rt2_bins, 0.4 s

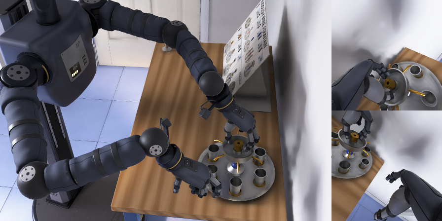R 640 -276 153, 0 -4 -100, 95 30 -1, 90, tips 15 -6 124, 23 99 126, 6 99 125, -10 40 66, -21 39 59. L 705 -48 135, 0 0 -100, -100 5 0, 38, tips 15 -21 124, 24 -73 126, 6 -73 125, -10 -41 64, -22 -40 58. Base. Camera 854 -927 1086, -30 67 -68, 93 37 -4

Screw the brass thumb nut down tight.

0 128 128 128 128 128 128 16 128 128 128 128 128 128 128 128 128 128 128 128 128 128 128 128 128 129 128 128 190 155 128 128 128 128 128 128 128 128 128 128 129 129 128 129 129 128 128 128
